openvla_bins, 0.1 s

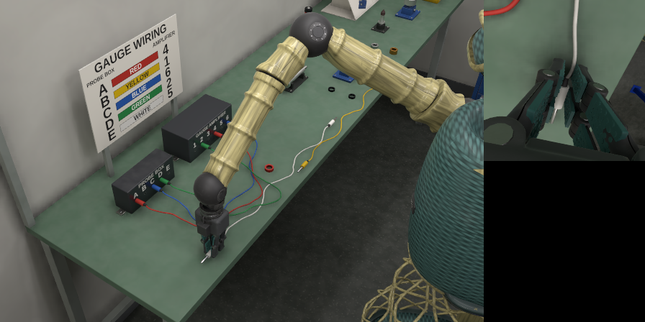R -80 245 1561, 1 75 66, 83 36 -43, 12. Base. Camera 1226, 0 -76 -65

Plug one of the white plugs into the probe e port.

127 121 120 128 128 128 0 128 128 128
